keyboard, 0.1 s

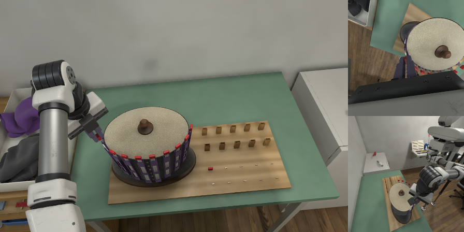R -239 574 381, 8 100 4, 74 -9 67, 6. Base. Camera 868, -4 79 61, 100 6 0

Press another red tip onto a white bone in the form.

> x6
